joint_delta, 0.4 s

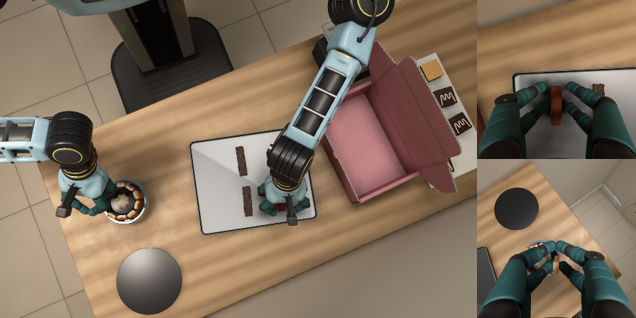R joints 82 61 -93 131 -124 93 16, 435 -239 139, 36 -25 -90, -56 -83 1, 0, tips 19 -7 130, 19 6 130, -19 10 132, -19 -12 132. L joints 65 34 -80 85 -122 67 -53, 577 127 36, 32 -10 -94, -28 -96 0, 28, tips 19 22 131, 19 -22 131, -19 -22 131, -19 22 131. Torso joints 750. Base. Camera 572 14 1060, -12 6 -99, 36 93 1

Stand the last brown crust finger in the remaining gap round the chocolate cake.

R482485488484475486509500t500501499i500497499m500493497r500508497 L491498494496485487506491t500495500i500505500m500505500r500494500 B500500500
